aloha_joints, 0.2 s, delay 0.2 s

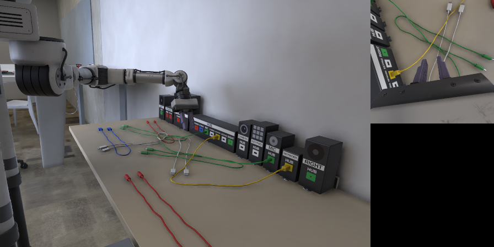R joints -58 88 91 91 -117 -78 69, 763 12 110, -9 -51 -86, -99 15 1, 25. Torso joints 621. Base. Camera 211 -796 380, 53 81 -25, 84 -54 4
[-1.017, 1.534, 1.582, 1.583, -2.037, -1.362, 1.213, 0.22, 0.621, 0.000, 0.000, 0.000]

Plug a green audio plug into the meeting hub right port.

[-0.913, 1.559, 1.608, 1.497, -2.071, -1.710, 1.878, 0.22, 0.620, 0.000, 0.000, 0.000]
